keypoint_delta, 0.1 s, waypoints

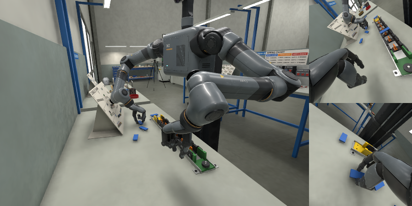R -108 391 941, 0 100 0, 99 0 12, 8, tips 15 29 123, 25 64 124, 6 44 68, -13 40 61. L 66 290 438, -3 100 3, 62 4 -78, 12, tips 17 -26 123, 25 -66 125, 6 -44 75, -13 -40 67. Base. Camera 410, -1 27 96, 100 3 0

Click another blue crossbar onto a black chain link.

R509455486512499481496499484t504517495i499484494m500500497r500501497 L500500501502500495497499503t500500500i500500500m500500500r500501499 B500500500
